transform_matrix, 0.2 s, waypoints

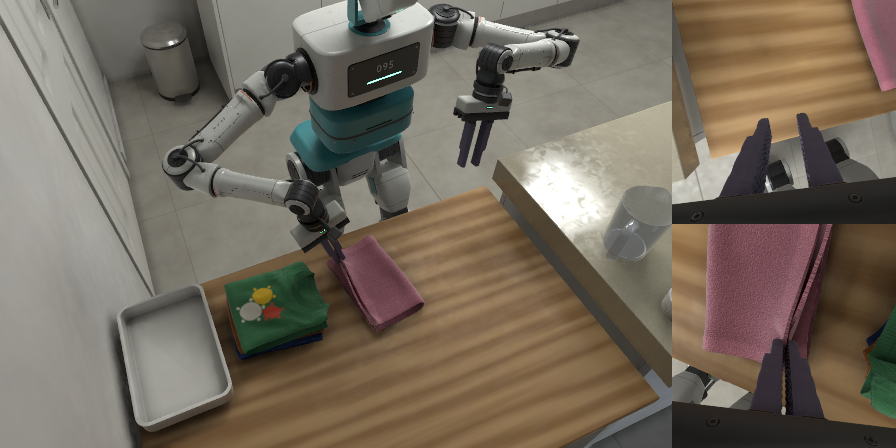R 387 -267 853, 6 29 -96, 4 -96 -28, 5. L 377 120 992, 22 -26 -94, -17 -96 22, 30. Base. Camera 1084 -624 1952, -56 28 -78, 48 88 -2
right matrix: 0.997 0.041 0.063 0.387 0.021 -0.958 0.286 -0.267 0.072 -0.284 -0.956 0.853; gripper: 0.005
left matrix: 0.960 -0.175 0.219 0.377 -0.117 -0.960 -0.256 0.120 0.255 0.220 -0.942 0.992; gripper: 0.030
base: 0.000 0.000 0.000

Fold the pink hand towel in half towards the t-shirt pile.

right matrix: 0.997 0.043 0.070 0.384 0.013 -0.924 0.382 -0.264 0.081 -0.380 -0.922 0.849; gripper: 0.003
left matrix: 0.960 -0.175 0.219 0.377 -0.116 -0.960 -0.255 0.120 0.255 0.220 -0.942 0.991
